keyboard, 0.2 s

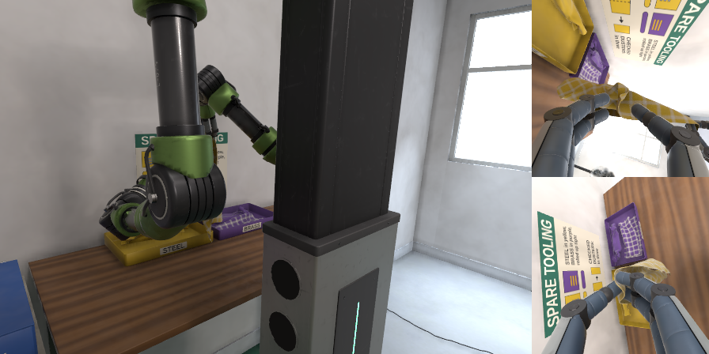R -183 82 1036, 3 80 60, 51 50 -70, 0, tips 0 -4 145, 12 3 146, -12 4 148. L -272 248 945, 30 20 93, -2 -98 22, 28, tips 0 23 145, 12 -22 147, -12 -22 147. Base. Camera 1344, 1 21 98, 100 -4 0

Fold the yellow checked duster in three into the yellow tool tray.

L> d4 r1 w5 i1 e6 j2
